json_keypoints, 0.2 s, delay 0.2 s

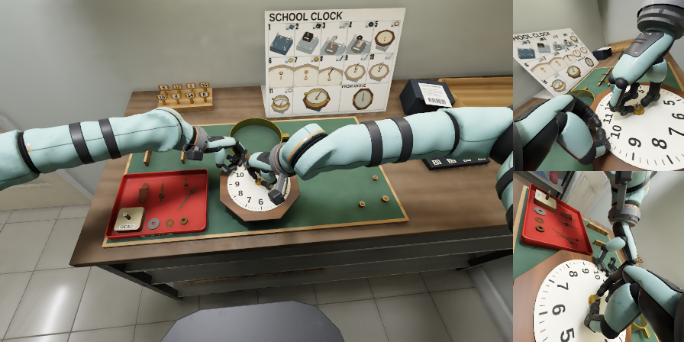R 438 -45 68, -1 0 -100, 76 65 0, 6, tips 14 26 90, 15 52 91, 5 36 58. L 483 5 64, -34 -36 -87, -71 70 -1, 0, tips 14 -31 90, 16 -48 91, 5 -37 62. Base. Head -5 46. Camera 148 -7 520, 58 -6 -81, -8 -100 1
{"right": {"points": [439.2, -44.7, 187.9, 428.5, -52.8, 68.0, 448.1, -36.3, 67.9], "thumb": [14.1, 25.8, 89.6], "index": [15.0, 51.8, 90.7], "middle": [5.0, 36.1, 58.3]}, "left": {"points": [524.1, 47.5, 168.3, 476.1, 11.5, 63.9, 490.3, -2.5, 64.2], "thumb": [14.5, -31.1, 89.8], "index": [15.6, -48.2, 91.4], "middle": [5.3, -36.7, 62.1]}, "base": [0.0, 0.0, 0.000], "head": [-0.086, 0.801]}

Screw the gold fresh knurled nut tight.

{"right": {"points": [437.8, -44.9, 187.8, 427.8, -43.8, 67.7, 449.3, -46.7, 67.8], "thumb": [14.6, 28.2, 88.9], "index": [14.9, 48.8, 89.9], "middle": [5.0, 36.2, 58.3]}, "left": {"points": [524.3, 47.7, 167.8, 476.1, 11.8, 63.4, 490.6, -2.6, 63.7], "thumb": [14.4, -30.6, 90.2], "index": [15.5, -48.4, 91.5], "middle": [5.2, -36.7, 62.6]}, "base": [0.0, 0.1, 0.000]}
